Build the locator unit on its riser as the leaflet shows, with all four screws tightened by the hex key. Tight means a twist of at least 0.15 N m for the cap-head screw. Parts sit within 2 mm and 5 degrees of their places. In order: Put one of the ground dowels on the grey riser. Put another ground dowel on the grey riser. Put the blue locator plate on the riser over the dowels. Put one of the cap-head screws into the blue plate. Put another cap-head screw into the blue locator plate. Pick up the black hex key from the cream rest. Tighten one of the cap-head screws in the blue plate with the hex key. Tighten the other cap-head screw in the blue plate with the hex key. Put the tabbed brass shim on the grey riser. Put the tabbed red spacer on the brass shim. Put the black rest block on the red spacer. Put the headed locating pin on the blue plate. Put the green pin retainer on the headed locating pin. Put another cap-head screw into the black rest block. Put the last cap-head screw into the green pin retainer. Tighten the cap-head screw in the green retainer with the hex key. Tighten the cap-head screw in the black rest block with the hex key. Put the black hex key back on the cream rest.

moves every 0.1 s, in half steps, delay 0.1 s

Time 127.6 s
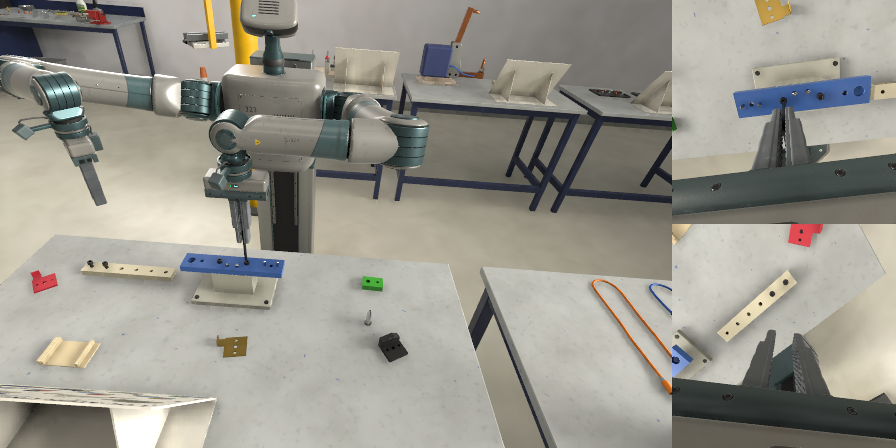C537 R360633440500600500436500577024e299577499 L455640415500600500400500492005e540574422

L501498502500360500500e496472506
L501498502501360502500
L503498501500360500500e497470508
L503498501500360500500
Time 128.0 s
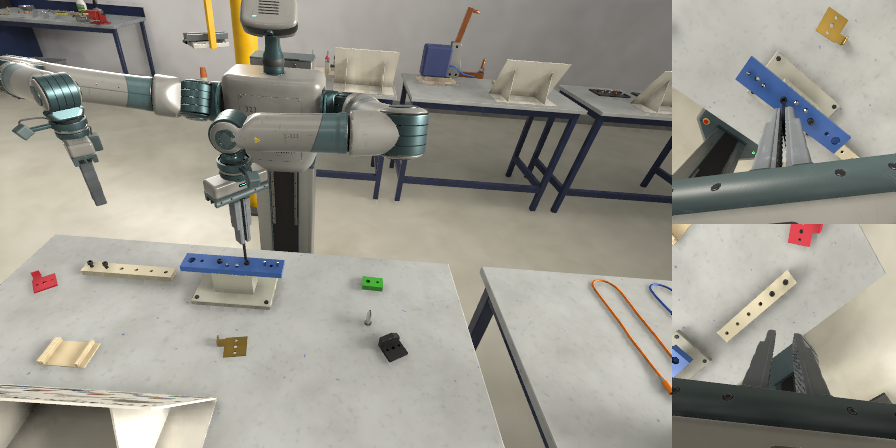C537 R360633440501600500436500577024e299577499 L455640415500600500437500422005e539569423

L503498501500360500500
L503498501500360500500e495468509
L502498499498360501500
L503496501500360500500
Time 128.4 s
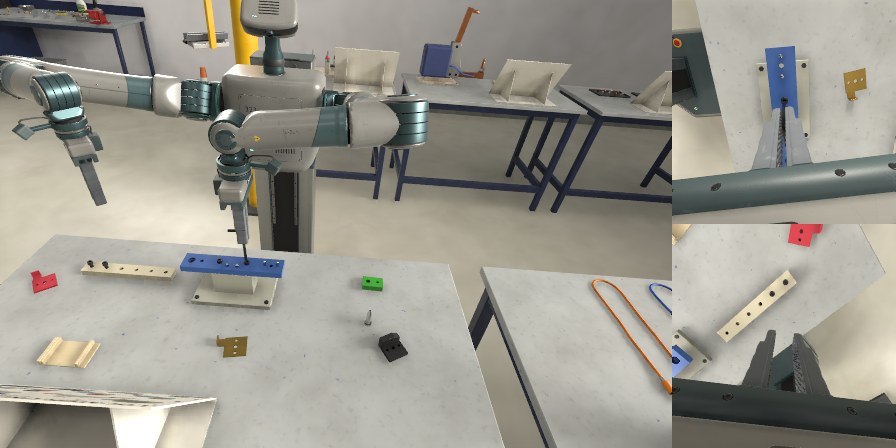C537 R360633440500600500436500577024e299577499 L455640414500600500513500401005e539564424

L501496502501360502500
L503498501501360502500e494468511
L503498501498360501500
L504498500500360500500
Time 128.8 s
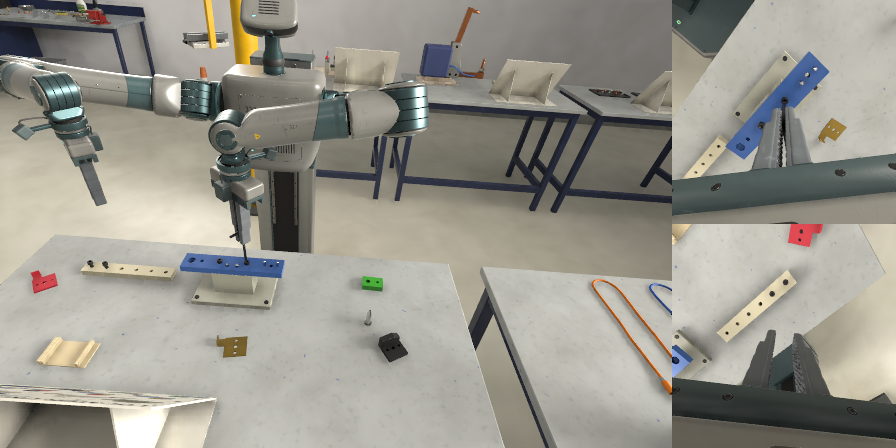C537 R360633440500600500436500577024e299577499 L455640414500600500581500441005e538559426

L503498503500360500500e489462514
L503498503501360502500
L503496501498360501500
L503498503500360500500e484458518
